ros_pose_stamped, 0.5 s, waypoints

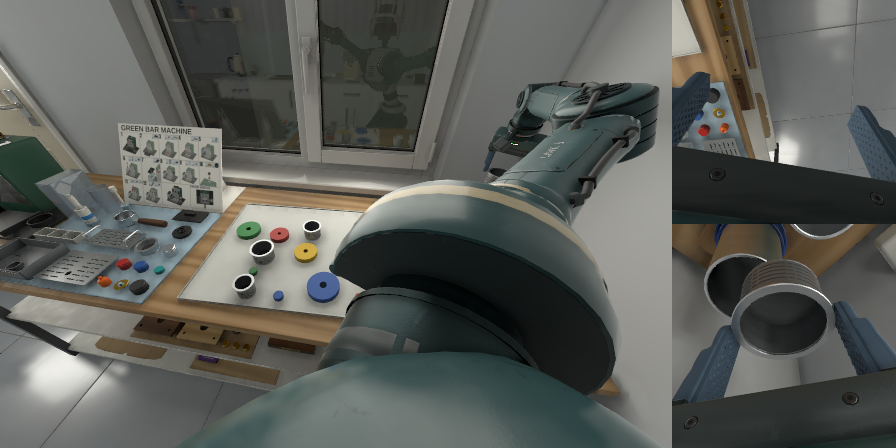R -51 -857 205, -6 -26 -96, 97 -23 0, 76. L 480 31 352, 0 0 -100, 0 100 0, 110. Base. Head -60 40. Camera 72 -74 516, 38 -66 -64, -87 -50 0
right_pose: {position: {x: -0.0512, y: -0.8574, z: 0.2047}, orientation: {x: 0.779, y: 0.613, z: -0.104, w: 0.083}}
right_gripper: {position: 0.0757}
left_pose: {position: {x: 0.4797, y: 0.0314, z: 0.3517}, orientation: {x: 0.000, y: 1.000, z: 0.000, w: 0.000}}
left_gripper: {position: 0.1100}
base: {forward: 0.0000, left: 0.0000, turn_left: 0.000}
head: {pan: -1.046, tilt: 0.699}

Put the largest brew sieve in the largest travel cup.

right_pose: {position: {x: -0.0796, y: -0.8503, z: 0.1999}, orientation: {x: 0.779, y: 0.613, z: -0.104, w: 0.083}}
right_gripper: {position: 0.0653}
left_pose: {position: {x: 0.4796, y: 0.0313, z: 0.3517}, orientation: {x: 0.000, y: 1.000, z: 0.000, w: 0.000}}
base: {forward: 0.0000, left: 0.0001, turn_left: 0.000}
